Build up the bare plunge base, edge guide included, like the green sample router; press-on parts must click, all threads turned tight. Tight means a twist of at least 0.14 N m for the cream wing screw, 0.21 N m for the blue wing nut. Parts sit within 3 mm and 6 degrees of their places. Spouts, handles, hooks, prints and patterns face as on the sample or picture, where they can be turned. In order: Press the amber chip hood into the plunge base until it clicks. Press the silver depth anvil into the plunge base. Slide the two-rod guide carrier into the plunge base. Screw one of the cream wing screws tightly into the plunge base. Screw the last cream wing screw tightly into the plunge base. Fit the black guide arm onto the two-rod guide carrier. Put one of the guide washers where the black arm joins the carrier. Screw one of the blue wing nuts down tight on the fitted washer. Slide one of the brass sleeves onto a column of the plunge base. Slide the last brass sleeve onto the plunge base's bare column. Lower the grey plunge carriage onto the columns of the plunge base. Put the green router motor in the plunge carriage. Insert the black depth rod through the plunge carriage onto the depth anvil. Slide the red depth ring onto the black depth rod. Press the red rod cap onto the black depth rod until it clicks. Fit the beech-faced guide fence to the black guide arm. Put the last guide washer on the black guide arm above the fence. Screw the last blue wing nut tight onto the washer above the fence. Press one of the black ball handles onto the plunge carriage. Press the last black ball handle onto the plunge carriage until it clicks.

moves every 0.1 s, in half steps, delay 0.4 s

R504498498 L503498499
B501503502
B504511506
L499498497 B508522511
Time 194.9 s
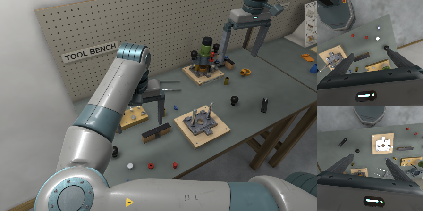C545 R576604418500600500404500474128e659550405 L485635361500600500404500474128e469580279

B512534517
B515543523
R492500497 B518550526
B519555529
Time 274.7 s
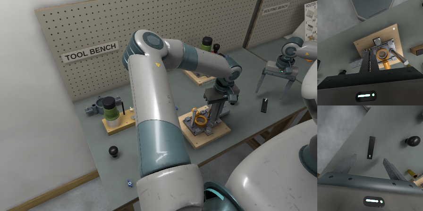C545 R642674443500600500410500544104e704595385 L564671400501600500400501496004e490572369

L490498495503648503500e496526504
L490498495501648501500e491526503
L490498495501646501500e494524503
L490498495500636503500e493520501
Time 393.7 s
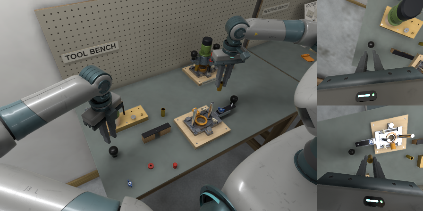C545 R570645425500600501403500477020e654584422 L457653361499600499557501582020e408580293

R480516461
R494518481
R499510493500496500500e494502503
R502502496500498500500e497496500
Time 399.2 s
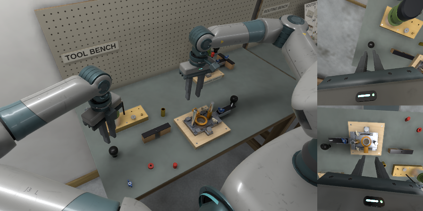C545 R536650413500600499407500463037e619584429 L457653362499600499557501582020e408581293

R432552514503510503500
R453542511
R471530507501504501500
hold
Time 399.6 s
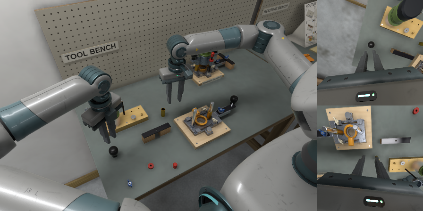C545 R517660417501600499404501472037e601589429 L457653361499600500557501582020e408581292

hold
hold
hold
hold
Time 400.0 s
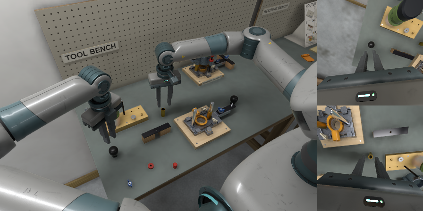C545 R507668420500600500403500476037e591594427 L457653361499600500557501582020e408581292

hold
R504498499
R506498500
hold
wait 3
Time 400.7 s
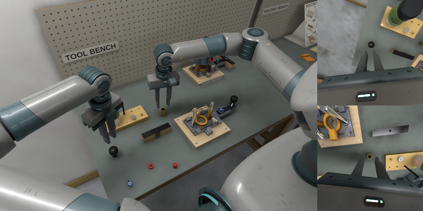C545 R507669420500600500403500476037e591594427 L457653361499600500557501582020e408581292

R501512499
R504528499500502500500
R504542499
R504548499
R503544497
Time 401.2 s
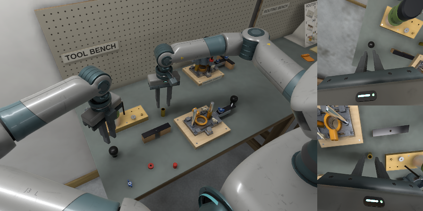C545 R507669420500600500403500476037e592595427 L457653361499600500557501582020e408581292

R501536499
R501520499
hold
hold
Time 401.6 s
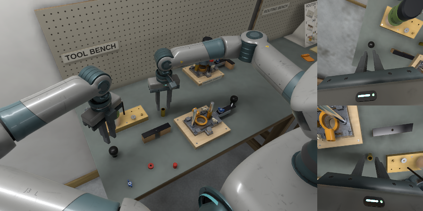C545 R507675420500600500403500477037e592598427 L457653361499600500557501582020e408581292

hold
hold
R503498500500500500462
hold
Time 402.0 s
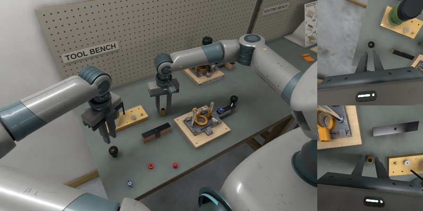C545 R507680420500600500403500477037e591601427 L457653361499600500557501582020e408581292

hold
hold
hold
hold
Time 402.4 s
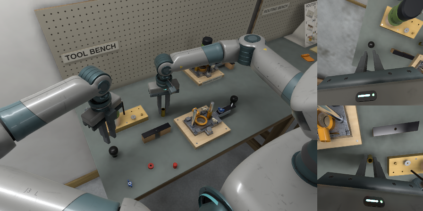C545 R507680420500600500403500477021e591601427 L457653361499600500557501582020e408581292

R503482497
R504464496
R509434495501498501500
R516412491
R528394483500494500500
R541386473499492499500e531432501
R555388462499488499500
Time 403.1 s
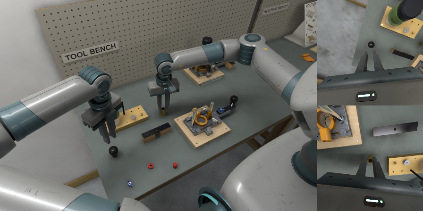C545 R507677420500600500403500477021e592598427 L457653361499600500557501582020e408581292

R567394454500486500500
R581406446499484499500
R587418441499482499500
R594436437499480499500
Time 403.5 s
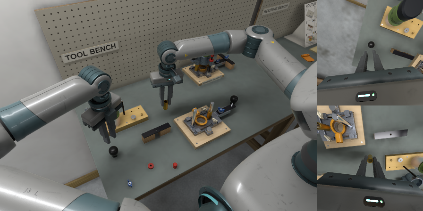C545 R511663418500600500403500475021e595591428 L457653361499600500557501582020e408581292

R596452436499478499500
R590472441499480499500e568484500
R577490448499484499500e558494501
R555508462499488499500e537506501
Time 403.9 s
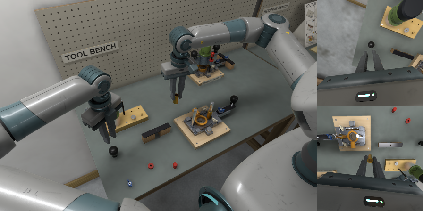C545 R522647410500600501406500467021e605581428 L457653361499600500557501582020e408581292

R535520476e518514502
R516518488e508514503
Re501508501
hold
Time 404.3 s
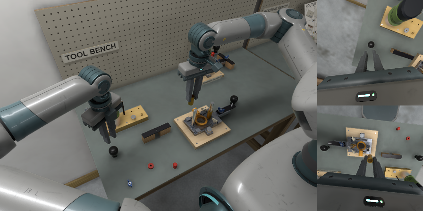C545 R536641400500600501410500456021e617577428 L457653361499600500557501582020e408581292

R503500497
hold
hold
R501502499
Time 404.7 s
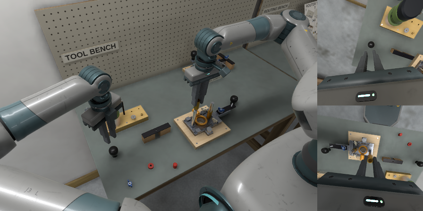C545 R540643397500600500411500453021e619579428 L457653361499600499557501582020e408581292

R501506499
R501510499499498501500
R501510499
R501510499
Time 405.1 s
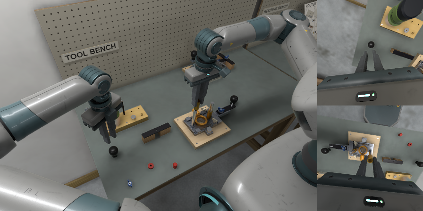C545 R540644397500600500411500453021e619579428 L457653361499600500557501582020e408581292

R501510499
R501510499
R501508499
hold
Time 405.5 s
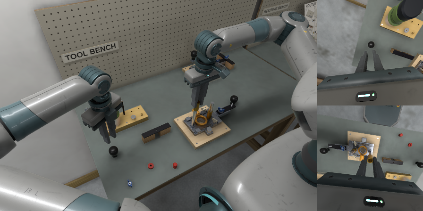C545 R540646397500600500412500453021e619580428 L457653361499600500557501582020e408581292

hold
hold
R501500499
R501514499
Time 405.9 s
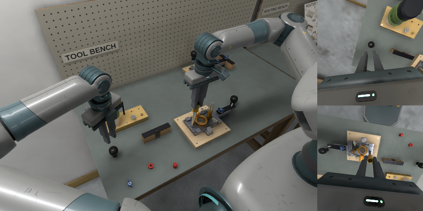C545 R540647397500600500412500453021e619581429 L457653361499600500557501582020e408581292

R501530499
R501550499
R501564499
R501572499e497544506
R501574499e496542504
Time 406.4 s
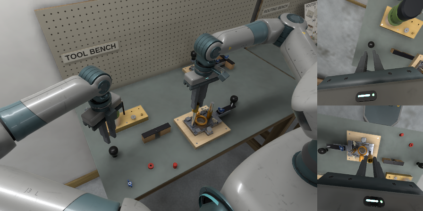C545 R540649397500600500412500453021e619582429 L457653361499600500557501582020e408581292

R503568497
R503558497
R503544497
R501532499
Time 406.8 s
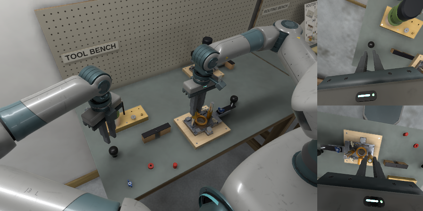C545 R540661398500600499412500453021e619590430 L457653361499600500557501582020e408581292

R501518499
hold
hold
hold
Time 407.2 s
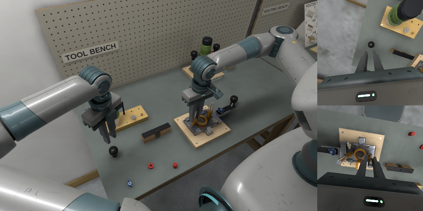C545 R540669397500600500412500453021e619594430 L457653361499600500557501582020e408581292

R501500499500500500510 L501480501500498500540
R501498499 L498460507500494500540
R501482499 L492432527500478500540
R503456497 L484418548500462500529
R501422499 L476416574500440500500e525454548
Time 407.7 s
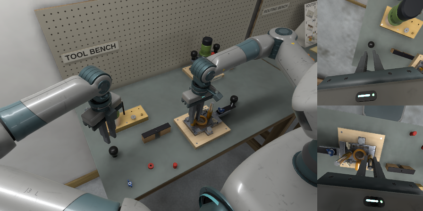C545 R540670397500600500412500453021e618595430 L457653361499600500557501582020e408581292

R504396502 L470424594501424501500e532452561
R517384509 L465440612501410501500
R536388521 L462456617501404501500
R569418539 L459472623501400501500
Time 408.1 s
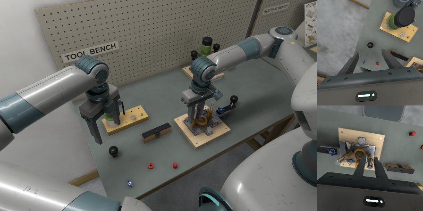C545 R540667397500600500412500453031e619592430 L455643366500600499545501589089e410575296

R598450559e618484483 L460484624503400500500e549484591
R619478570e640504477 L460496627501400501500
R627494576e644516470 L460508627503400503500
R629502577e639526464 L458522626503400503500
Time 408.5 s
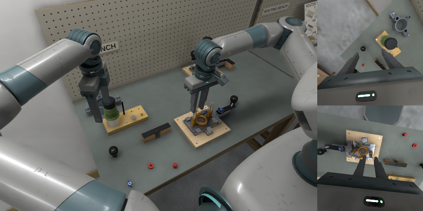C545 R542651399500600500412500453031e622584429 L450634382500600499504501600089e415570305

R629508577e635528457 L457536621503402503500
R626510577e628530453 L459556614504406502500
R627512576e618528448 L462574606503414503500
R624516576e608528446 L468596587501430501500
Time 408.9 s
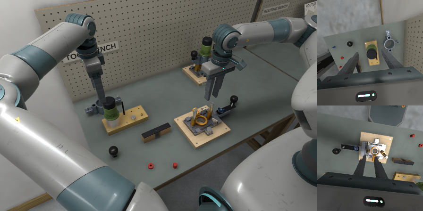C545 R562645411499600499412499453031e649584424 L442633405501600499444501583089e426568324

R622518573 L476612563501448501500
R611520567 L484616536501468501500
R596520556 L492608515
R571520541 L497586503
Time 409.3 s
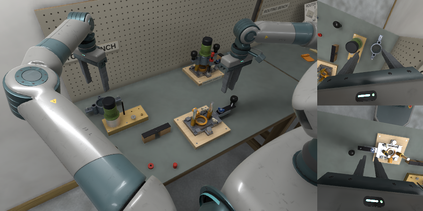C545 R582647424499600499412499453031e669588415 L436642424501600500410501543089e437576340

R550518527 L497564497
R528514515 L497538497503500500500
hold
hold
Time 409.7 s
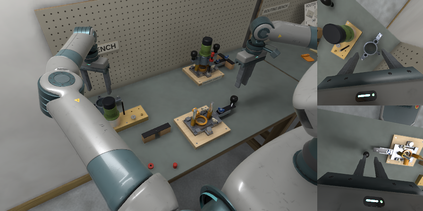C545 R600651435499600499412499453031e681593408 L433660431500600499403500526089e440587346

hold
hold
hold
hold
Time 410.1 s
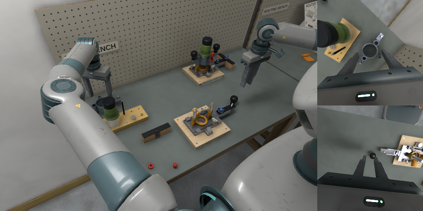C545 R605653438499600499412499453031e684594406 L433666431500600500403500526089e439590345

R497496497
R496496496
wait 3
L502514496
L503530497
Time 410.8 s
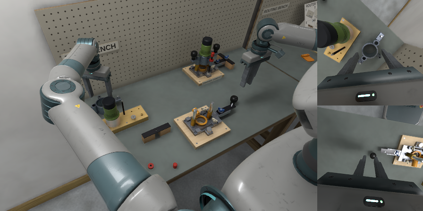C545 R605653438500600500412500453031e683594406 L433666431500600500403500526089e439590345

L503548497
L502554496499500501500e512532513
L502550496e512528510
L500538497e512524510
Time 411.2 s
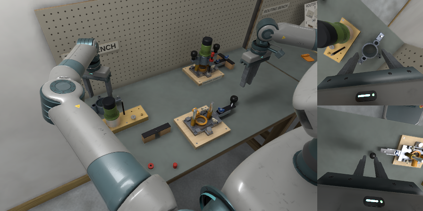C545 R605653438500600500412500453031e683594406 L433667431500600500403500526089e439590345

L499524496e510516507
R499496496
hold
hold
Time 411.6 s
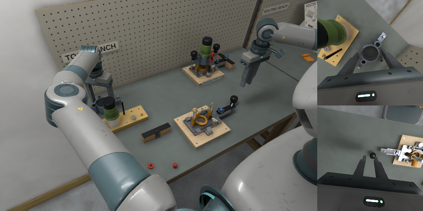C545 R605653438500600500412500453031e683594406 L434677431500600500403500526089e440595346

hold
L500498497501500499460
L500498497501500499460
L500498497500500500460
L502498496500500500490
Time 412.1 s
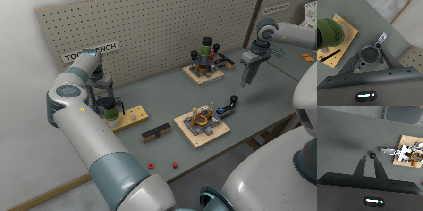C545 R605653438500600500412500453031e683593406 L433678431500600500403500526089e440596347

L502498496500500500490
L500498497500500500490
hold
hold
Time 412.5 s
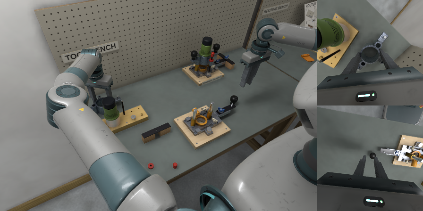C545 R604653438500600500412500453031e683593406 L434678431500600500403500526073e440596347

hold
hold
hold
L499480496
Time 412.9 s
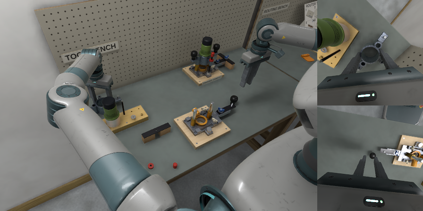C545 R604653438500600500412500453031e683593406 L434678431500600500403500526073e440596347

L499458496
L500424497
L502398496
L500376494
L503364494500502500500e516430499
L513360493500510500500
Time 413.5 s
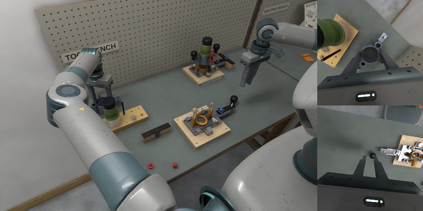C545 R604653438500600500412500453031e683593406 L433675431500600500403500526073e440593346

L529362490500522500500
L553376484500542500500
L576392476500560500500
L596412471500576500500e505450487
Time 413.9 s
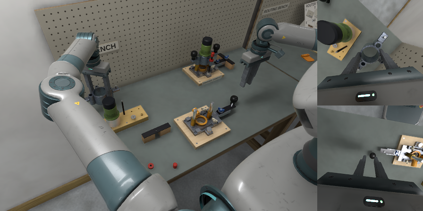C545 R605653438500600500412500453031e683593406 L434658431500600500403500526073e440585345

L607428469500584500500e507454490
L617442468499590499500e512462495
L622452466499594499500e513470499
L624462467499596499500e515480505
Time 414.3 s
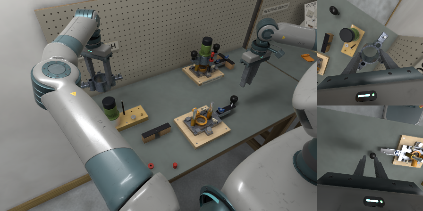C545 R605653438500600500412500453031e683594406 L443636429499600500413499549073e441571342

L624468467499598499500e518484508
L624474467499598499500e524488514
L626480465499598499500e526490517
L626484465500598500500
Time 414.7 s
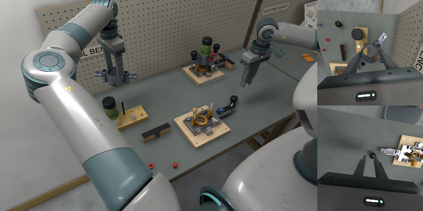C545 R605653438500600500412500453031e683593406 L462627424499600500448499586073e442565341

L626488465500598500500
L626492465501598499500
L626498465499600499500e543504534
L626502465499600499500
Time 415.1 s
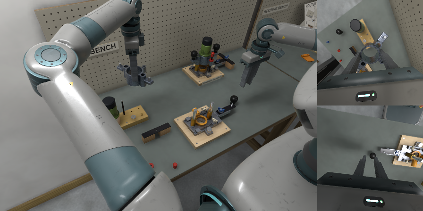C545 R605653438500600500412500453031e683594406 L482623419499600500501500600073e446563343

L626506465499600499500
L626510465499598499500
L624516467500598500500e561518545
L624522467500596500500e563522545
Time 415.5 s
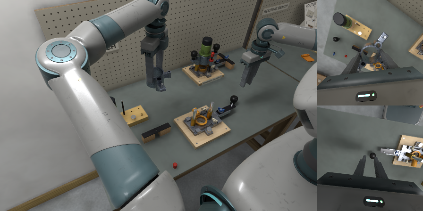C545 R604653438500600500412500453031e683593406 L503622414499600500555500584073e452563348

L623530465500596500500e566526545
L619540466500592497500e566534545
L612550470500588497500
L592558475500572497500
